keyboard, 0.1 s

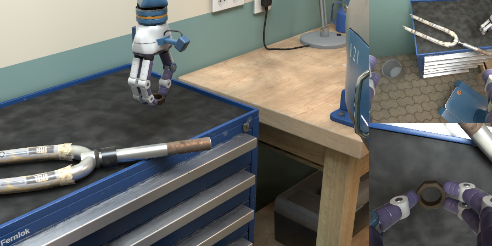R -65 422 1037, 1 100 -1, -56 0 -83, 29, tips 0 -23 144, 12 23 146, -12 23 145. L -163 58 525, -34 74 58, 84 -4 54, 126, tips 0 75 145, 12 -74 147, -12 -74 147. Camera 1474, -1 42 91, 100 2 0

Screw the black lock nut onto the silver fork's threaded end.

R> x15
